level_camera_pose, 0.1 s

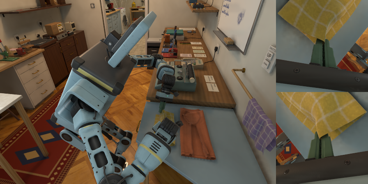R 97 677 588, -5 85 52, 64 43 -64, 2. L 127 679 807, -25 85 -46, -84 -43 -34, 2. Base. Camera 1459, -2 55 84, 100 4 0
R524669397495585552564543436002 L532670452475585454416457466002 B500500500

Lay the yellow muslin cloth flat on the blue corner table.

R523670397494585552564543436002 L530670452475585454416457466003
